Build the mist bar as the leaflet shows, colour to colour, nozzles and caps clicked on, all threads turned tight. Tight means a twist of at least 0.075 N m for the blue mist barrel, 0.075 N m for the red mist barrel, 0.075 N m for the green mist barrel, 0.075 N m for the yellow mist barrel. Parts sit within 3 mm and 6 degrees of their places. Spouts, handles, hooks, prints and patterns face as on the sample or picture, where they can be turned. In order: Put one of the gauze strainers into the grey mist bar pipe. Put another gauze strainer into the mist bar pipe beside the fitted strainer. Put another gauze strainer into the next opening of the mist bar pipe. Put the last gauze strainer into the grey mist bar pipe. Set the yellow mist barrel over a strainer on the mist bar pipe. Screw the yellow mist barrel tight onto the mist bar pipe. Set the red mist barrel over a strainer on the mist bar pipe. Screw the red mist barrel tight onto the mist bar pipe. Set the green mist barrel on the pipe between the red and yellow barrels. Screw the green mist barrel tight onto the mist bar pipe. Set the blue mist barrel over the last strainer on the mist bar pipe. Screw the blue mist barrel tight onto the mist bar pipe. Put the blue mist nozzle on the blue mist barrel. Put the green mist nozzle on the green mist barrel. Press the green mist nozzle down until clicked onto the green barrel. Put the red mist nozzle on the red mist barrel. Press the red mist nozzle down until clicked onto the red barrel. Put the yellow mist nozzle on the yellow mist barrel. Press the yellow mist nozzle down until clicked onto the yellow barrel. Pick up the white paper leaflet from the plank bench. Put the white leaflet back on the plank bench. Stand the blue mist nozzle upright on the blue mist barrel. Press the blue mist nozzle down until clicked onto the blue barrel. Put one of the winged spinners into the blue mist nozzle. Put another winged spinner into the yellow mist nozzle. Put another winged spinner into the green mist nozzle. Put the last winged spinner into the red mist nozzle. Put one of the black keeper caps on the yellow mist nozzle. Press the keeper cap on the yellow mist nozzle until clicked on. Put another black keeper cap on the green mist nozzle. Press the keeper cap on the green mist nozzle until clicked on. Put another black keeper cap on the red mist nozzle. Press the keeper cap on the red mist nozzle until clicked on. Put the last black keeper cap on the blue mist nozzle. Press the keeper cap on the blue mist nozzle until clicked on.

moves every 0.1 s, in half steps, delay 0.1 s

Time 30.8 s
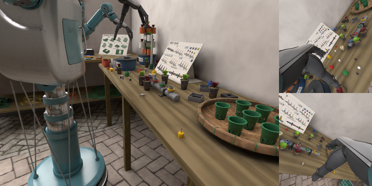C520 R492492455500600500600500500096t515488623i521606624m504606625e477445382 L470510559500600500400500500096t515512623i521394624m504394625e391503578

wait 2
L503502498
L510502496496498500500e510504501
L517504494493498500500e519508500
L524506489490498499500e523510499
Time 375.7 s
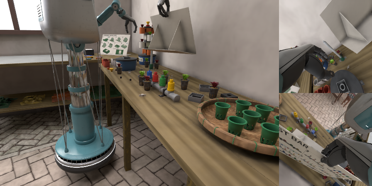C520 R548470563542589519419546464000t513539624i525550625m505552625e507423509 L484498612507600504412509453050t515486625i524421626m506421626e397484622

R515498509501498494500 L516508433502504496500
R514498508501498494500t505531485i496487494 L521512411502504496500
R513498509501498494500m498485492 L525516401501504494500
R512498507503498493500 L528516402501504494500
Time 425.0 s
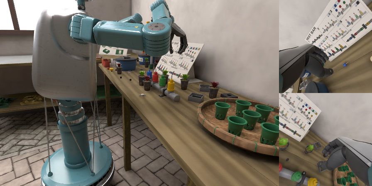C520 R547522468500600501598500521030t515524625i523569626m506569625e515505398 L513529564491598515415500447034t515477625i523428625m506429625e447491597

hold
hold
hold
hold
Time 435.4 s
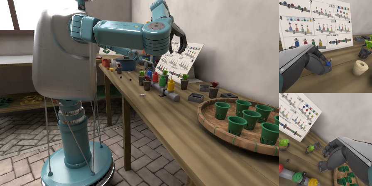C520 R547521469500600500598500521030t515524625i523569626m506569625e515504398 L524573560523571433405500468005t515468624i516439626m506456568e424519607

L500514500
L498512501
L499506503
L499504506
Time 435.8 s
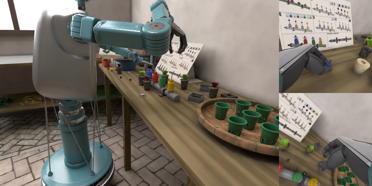C520 R547521469500600500598500521030t515524625i523569626m506569625e515504398 L524576560523570432405500468005t516468624i516439626m506456568e424520606

L499504506499500498500
hold
hold
hold
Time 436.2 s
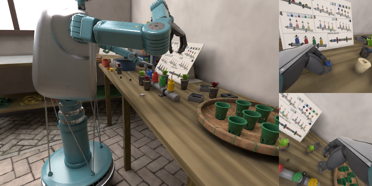C520 R547521469500600500598500521030t515524625i523569626m506569625e515504398 L524576561523569432405500468005t516468624i516439626m506456568e424520606

Lt499497499i500503499
Lt499500500i499500500
Lt500501500i500499500
Lt500502500i500498500
Lt500502500i500497500
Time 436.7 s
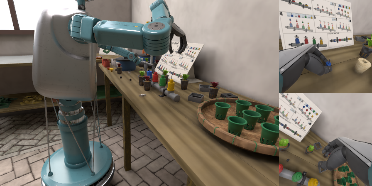C520 R547521469500600500598500521030t515524625i523569626m506569625e515504398 L524576561523569432405500468007t516469625i516438626m506456568e424520606

Lt500503500i500496500
Lt499509500i499490500m500500502
Lt499515499i500485499m500501503
Lt498514499i499486499m500500505
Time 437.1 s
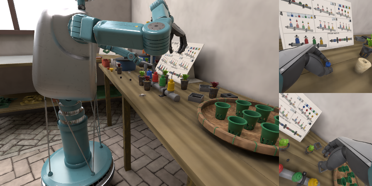C520 R547521469500600500598500521030t515524625i523569626m506569625e515504398 L524576561523569432405500468016t516475625i515432626m506456569e424520606

Lt499511499m500500504
Li500501500
Lt499500500i500501500m500500502
Lt500492500i501504500m499500500
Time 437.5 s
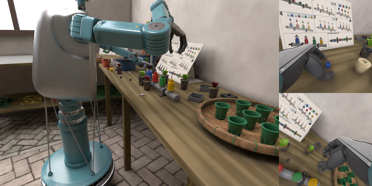C520 R547521469500600500598500521030t515524625i523569626m506569625e515504398 L524576561523569432405500468032t515487623i515423625m506457574e424520606

Lt500487500i501506500m500500497
hold
Lt500492500i500505500m500500497
L498496501504500502500t499504501i499498501m500500503
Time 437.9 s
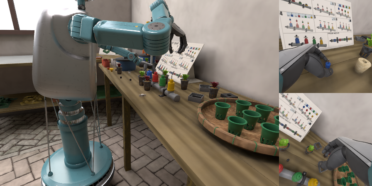C520 R547521469500600500598500521030t515524625i523569626m506569625e515504398 L524576561523569432405500468017t516475624i516429625m506457571e424520606

L498490504508500505500t499507501e503486505
L498484504515500505500m500500502e503482505
L498478501521498508500t500502500m500500501e502484503
L500474500525496510500e508484502
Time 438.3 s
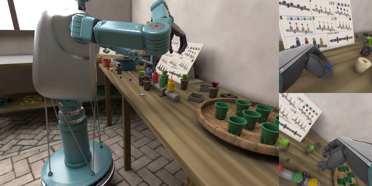C520 R547521469500600500598500521030t515524625i523569626m506569625e515504398 L523573562521577440405500467025t515481625i515426626m506457574e424517607

L501474497528496511500
L502476496528496511500
L501478494524496508500
L501482494520498506500
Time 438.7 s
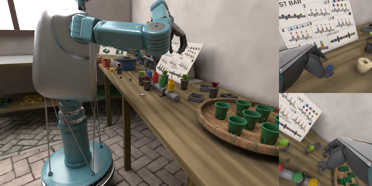C520 R547521469500600500598500521030t515524625i523569626m506569625e515505398 L523569562517588455406500465024t515481624i515425626m506457574e427515607

L503486493519498507500
L502486492521496510500
L502480489526496512500
L502476489529498512500
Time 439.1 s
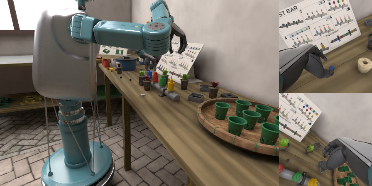C520 R547521469500600500598500521030t515524625i523569626m506569625e515505398 L523566561512595470407500462024t515481624i515425626m506457574e432512606

L504476491529498512500
L504476491526498512500
L504478491525498510500
L503482493520500509500
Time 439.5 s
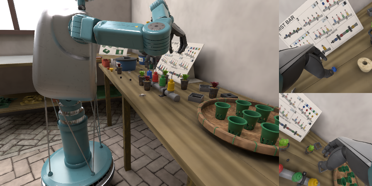C520 R547521469500600500598500521030t515524625i523569626m506569625e515505398 L524561560504599490408500461024t515481624i515425626m506457574e441508602

L502488496514500508500
L501492497509498504500
L501498497
hold
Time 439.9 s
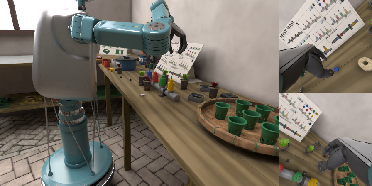C520 R547521469500600500598500521030t515524625i523569626m506569625e515505398 L524558559500600500408500460024t515481624i515425626m506457574e446505598

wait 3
Lt500503500i501495500m500499503
Lt500512502i502489501m499495522
Lt500522501i506476500m498473543
Lt500525498i505476498m499449544
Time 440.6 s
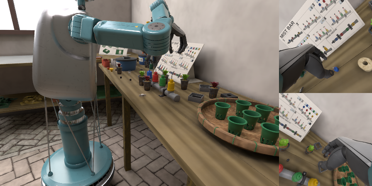C520 R547521469500600500598500521030t515524625i523569626m506569625e515505398 L524558559500600500408500460038t515489626i517417627m506455590e446505598

Li506485498m501449526
Lt500511498i504494499m502468507
Li502497499m502484500
Li501498499m501491499
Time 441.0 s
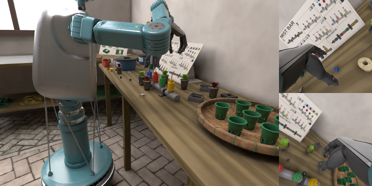C520 R547521469500600500598500521030t515524625i523569626m506569625e515505398 L524558559500600500408500460096t515510623i524396625m506401626e446505598

hold
hold
L499520503501502502500t500494501i500499499m500502500e500502500
L499542506t500487502i500505500m500508501e499512498
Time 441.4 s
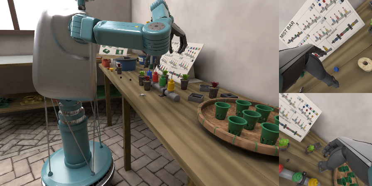C520 R547521469500600500598500521030t515524625i523569626m506569625e515505398 L524559559500600500408500460096t515512623i524399626m507394625e446505598

L498554504t500484501i500509499m500513500e498522497
L498556501t500487500m500512500
L500548500t500489500m500511500
L500538500t500488500i500505499m500512500
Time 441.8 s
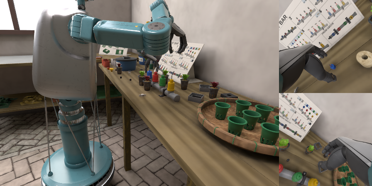C520 R547521469500600500598500521030t515524625i523569626m506569625e515504398 L523570560499600500408500461071t515494624i523409626m506408625e446510598

L500524500t500485500i500511500m500512500
L500514500t500488500i500513500m500512500
Li500512500m500512500
Lt500498500i500511500m500505500
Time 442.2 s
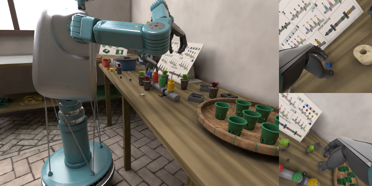C520 R547521469500600500598500521030t515524625i523569626m506569625e515504398 L524575560500600500408500461045t515480624i523419625m506421625e446512597

Lt500498500i500504500m500505500
Lt500502500m500501500
Lt500497499i500501500m500503499
L500502500t500496500i500505500m500505500
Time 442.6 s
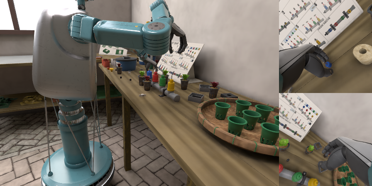C520 R547521469500600500598500521030t515524625i523569626m506569625e515504398 L523575560500600500408500461035t515478624i523427625m506429625e446513597

Lt500490500i500510500m500510500
Lt500490500i500511500m500511500
Lt500495500i500506500m500501500
Lt500495498i500502499m500503499
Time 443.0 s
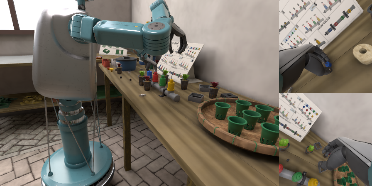C520 R547521469500600500598500521030t515524625i523569626m506569625e515504398 L523575560500600500408500461015t515468624i524438625m506439625e446513597

Lt501489497i499504499m500506498
Lt501488496i499505498
Lt501492498m500504499
Li500506498m499505498
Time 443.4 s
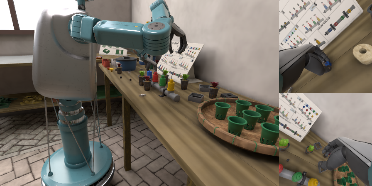C520 R547521469500600500598500521030t515524625i523569626m506569625e515504398 L523575560500600500408500461011t516465623i523438625m507440625e446513597

L500496500t500492498
L500484500
L499470498500502500500t501490497i499505499
L500460488500514500500
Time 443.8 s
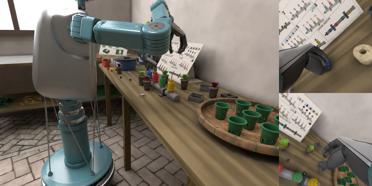C520 R547521469500600500598500521030t515524625i523569626m506569625e515504398 L523574560500600500408500461010t515466624i524439625m506441624e446512597

L497452473500528500500t501489497i498506499
L493450455500534500500i498507498m500505498e503468505
L490452440500534500500e511468498
L492458432498534501500t501488496i499508497
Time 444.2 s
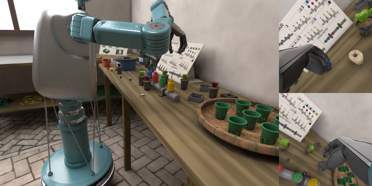C520 R547522469500600500598500521030t515524625i523569626m506569625e515505398 L522563552500600501402500480010t515465624i524439625m506442624e446505598

L492462427498536501500
L489464427500536500500
L489464427500534500500t502487496m500505498
L491466425500534500500
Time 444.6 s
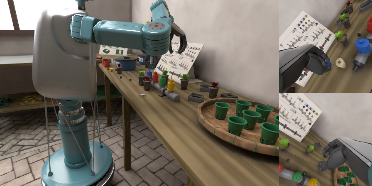C520 R547521469500600500598500521030t515524625i523569626m506569625e515504398 L520554537500600500400500506009t515465624i524439625m506442624e450502595

L491468425498534501500m500506498e527478476
L491466425498534501500i498508498
L489464427500536500500
L490464428500536500500
